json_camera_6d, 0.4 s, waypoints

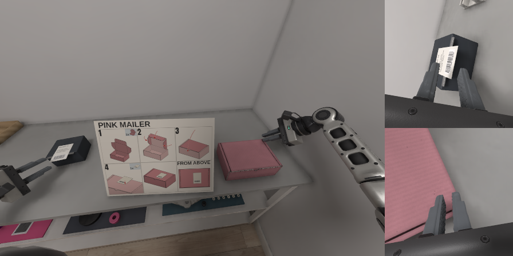R 332 43 579, -50 35 79, 10 -88 45, 12. L -584 146 504, 17 -37 91, 11 93 35, 29. Base. Head 10 42. Camera 543, 0 -74 -67
{"right": {"position": [0.332, 0.043, 0.579], "rotation": [-0.861, -0.306, -0.407, 0.099, -0.885, 0.455], "gripper": 0.012}, "left": {"position": [-0.584, 0.146, 0.504], "rotation": [0.979, -0.040, -0.199, 0.109, 0.929, 0.354], "gripper": 0.029}, "base": [0.000, 0.000, 0.000], "head": [0.175, 0.733]}

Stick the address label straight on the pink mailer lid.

{"right": {"position": [0.331, 0.043, 0.579], "rotation": [-0.861, -0.306, -0.407, 0.099, -0.885, 0.455], "gripper": 0.012}, "left": {"position": [-0.578, 0.133, 0.541], "rotation": [0.980, -0.046, -0.192, 0.113, 0.928, 0.354], "gripper": 0.029}, "base": [0.000, 0.000, 0.000], "head": [0.173, 0.732]}
